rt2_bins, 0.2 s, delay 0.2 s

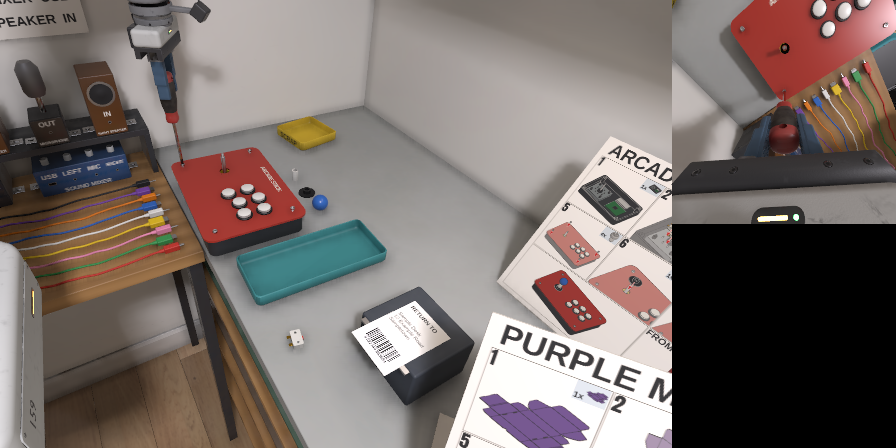R 426 495 224, 0 1 -100, -48 -88 -1, 31. Base. Camera 316 -346 554, 40 66 -63, 88 -48 6

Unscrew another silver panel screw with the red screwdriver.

0 127 128 128 128 128 216 205 128 128 128
